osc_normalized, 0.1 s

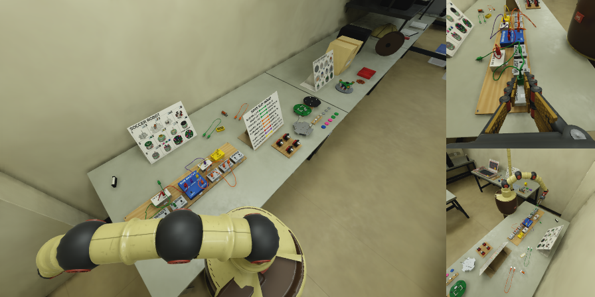R 486 336 148, -1 -81 -59, -100 2 0, 15. Base. Camera 32 148 1076, 44 -42 -79, -69 -72 1

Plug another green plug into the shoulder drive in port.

[0.000, 0.000, 0.000, 0.000, 0.000, 0.000, 1.00, 0.000, 0.000, 0.000]
